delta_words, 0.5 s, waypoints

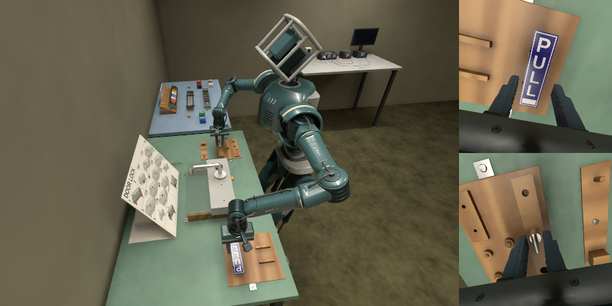R -70 835 1229, -1 100 -1, -99 -1 -15, 22. L 15 819 519, 0 100 1, -99 0 -14, 47. Base. Camera 887, -1 59 81, 100 1 0

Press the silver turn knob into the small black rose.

R close 22
